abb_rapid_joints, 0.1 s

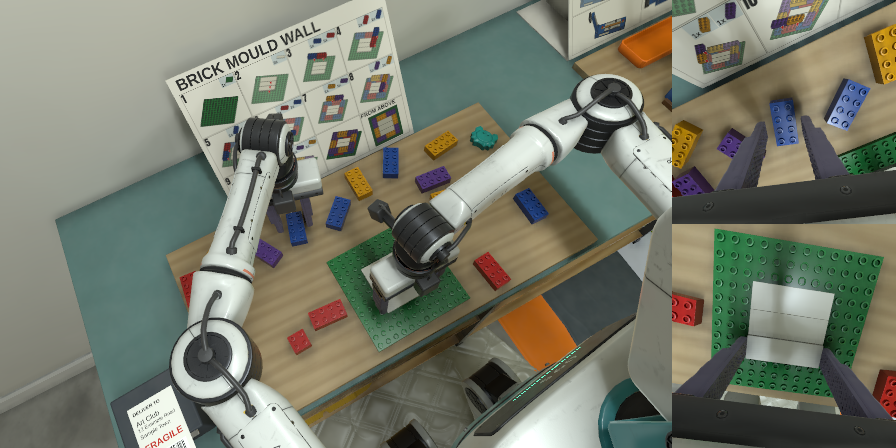R joints 87 14 -92 107 -93 88 -82, 359 2 41, 0 0 -100, -9 -100 0, 95. L joints 91 12 -93 56 92 -88 22, 587 96 60, 0 0 -100, -38 -93 0, 45. Torso joints 322. Base. Camera 206 196 834, 39 -19 -90, -56 -83 -6
T_ROB_R: MoveAbsJ [87.5,14.5,-92.4,107.4,-93.3,87.8,-82.0], vmax, fine, tool0;
T_ROB_R: g_MoveTo 94.6;
T_ROB_L: MoveAbsJ [90.6,12.5,-93.0,56.4,92.1,-88.0,21.6], vmax, fine, tool0;
T_ROB_L: g_MoveTo 45.1;
Set_torso [321.7];
Set_base [0.0,0.0,0.0];

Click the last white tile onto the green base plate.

T_ROB_R: MoveAbsJ [87.4,14.5,-92.5,107.6,-93.3,87.7,-81.9], vmax, fine, tool0;
T_ROB_R: g_MoveTo 109.6;
Set_base [0.2,-0.1,0.0];
